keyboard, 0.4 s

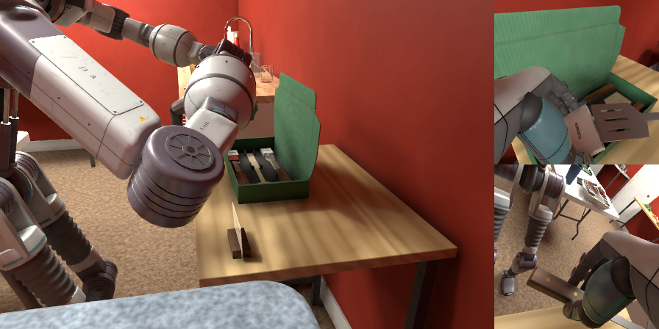R -154 330 959, 1 100 9, -91 -2 41, 22, tips 23 33 154, 32 74 155, 6 77 153. L -50 336 1247, -12 84 -54, -97 0 23, 74, tips 20 -8 153, 30 -102 155, 6 -103 154. Base. Camera 502, 0 38 92, 100 1 0

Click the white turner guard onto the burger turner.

R> x15 L> d5 r8 s7 i19 e2 l5 x15
